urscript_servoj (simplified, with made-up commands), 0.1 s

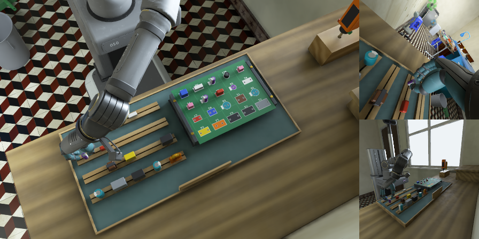R joints -30 67 -74 89 31 56 65, 481 -238 54, 0 0 -100, -24 -97 0, 18, tips 13 24 104, 20 54 106, 6 54 105. Torso joints 538. Base. Camera 778 -122 796, -34 17 -92, 44 90 1
servoj([-0.5167, 1.1625, -1.2940, 1.5550, 0.5453, 0.9761, 1.1392])
rq_move(198)
set_thumb([0.013, 0.024, 0.104])
set_index([0.020, 0.054, 0.106])
set_middle([0.006, 0.054, 0.105])
set_torso([0.538])
set_base([0.000, 0.000, 0.0000])

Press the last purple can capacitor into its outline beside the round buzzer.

servoj([-0.5104, 1.1846, -1.2744, 1.5556, 0.5562, 0.9599, 1.1562])
rq_move(220)
set_thumb([0.013, 0.028, 0.104])
set_index([0.020, 0.049, 0.106])
set_middle([0.006, 0.050, 0.105])
set_base([0.000, 0.000, -0.0003])
